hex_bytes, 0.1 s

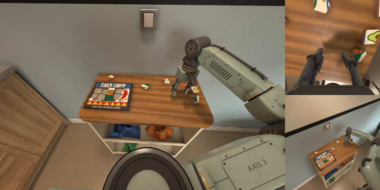R 208 430 412, -2 100 0, 100 2 8, 56. Base. Camera 1341, 0 75 66, 100 0 0

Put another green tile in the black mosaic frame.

7B694680A7FD80078C87F800800800
